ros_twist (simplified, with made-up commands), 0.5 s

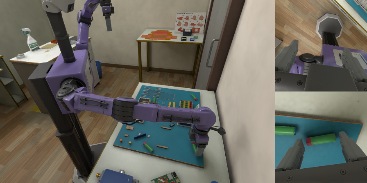R 630 -455 42, 0 0 -100, -19 -98 0, 74. L 294 207 494, 0 0 -100, 0 -100 0, 94. Base. Camera 292 -845 723, 12 80 -59, 98 -19 -5

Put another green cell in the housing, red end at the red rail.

right_twist: {linear: {x: 0.000, y: 0.001, z: -0.002}, angular: {x: 0.00, y: 0.00, z: 0.00}}
right_gripper: {position: 0.052}
left_twist: {linear: {x: 0.000, y: 0.000, z: 0.000}, angular: {x: 0.00, y: 0.00, z: 0.00}}
left_gripper: {position: 0.094}
cmd_vel: {linear: {x: 0.000, y: 0.000}, angular: {z: 0.000}}
